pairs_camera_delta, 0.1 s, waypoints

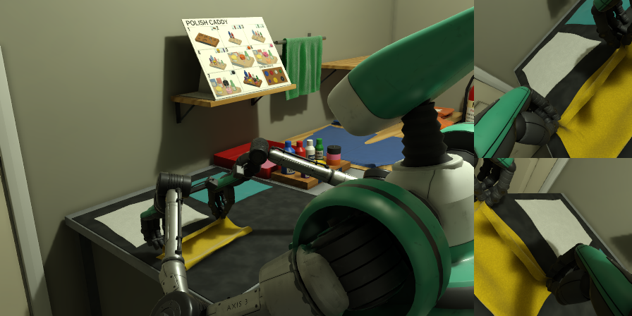R -41 161 1220, 2 95 32, -93 -10 36, 0, tips 15 45 122, 20 58 126, 4 56 125, -13 52 122, -27 54 109. L -173 211 1074, 2 95 33, 52 27 -81, 0, tips 14 -47 121, 21 -56 126, 3 -54 125, -13 -49 122, -27 -52 110. Base. Camera 1365, -3 -95 -30

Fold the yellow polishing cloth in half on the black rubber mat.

R: position x=-9 y=+11 z=+10 rotation rx=+0.1 ry=+0.0 rz=+0.1 grip=+1 thumb thumb_x=+3 thumb_y=+20 thumb_z=-10 index index_x=+0 index_y=-17 index_z=-7 middle middle_x=+1 middle_y=-6 middle_z=-2 ring ring_x=+0 ring_y=+1 ring_z=+0 little little_x=+0 little_y=+0 little_z=+0 | L: position x=-7 y=+11 z=+10 rotation rx=+0.0 ry=+0.0 rz=+0.1 thumb thumb_x=+5 thumb_y=-19 thumb_z=-9 index index_x=-1 index_y=+15 index_z=-7 middle middle_x=+1 middle_y=+6 middle_z=-3 ring ring_x=+0 ring_y=-1 ring_z=+0 little little_x=+0 little_y=+0 little_z=+0 | base forward=+0 left=+0 turn_left=+0.0
